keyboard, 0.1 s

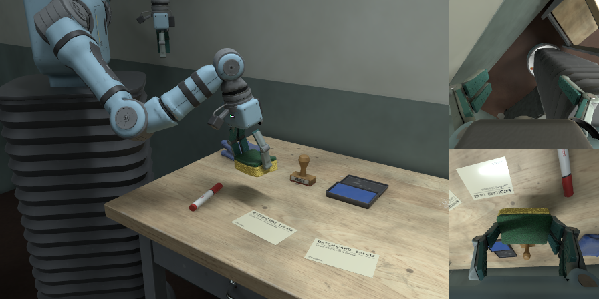R 64 369 889, 25 97 6, -56 9 82, 84. L -225 216 1508, 0 100 0, 11 0 -99, 120. Camera 482, 0 36 93, 100 1 0

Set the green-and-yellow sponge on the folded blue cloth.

R> a1 f1 w18 k1 q7 l1 x1
